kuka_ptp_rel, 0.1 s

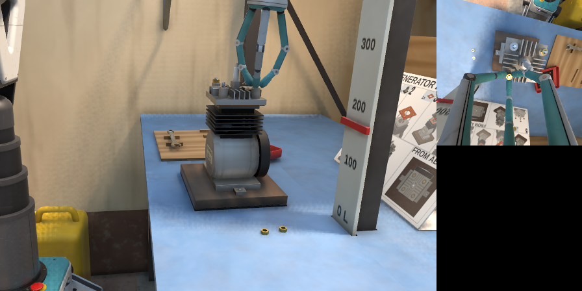R joints 104 41 -91 70 -81 99 133, 627 -227 1013, -6 5 -100, 25 97 3, 13, tips 0 -13 198, 11 6 199, -12 6 199. Torso joints 311. Camera 443 -1052 1121, 13 95 -29, 99 -12 5

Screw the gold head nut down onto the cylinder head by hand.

PTP_REL {A1 -0.25, A2 -0.10, A3 0.68, A4 -0.50, A5 -0.02, A6 0.40, A7 -12.28}
GRIP(14.1)
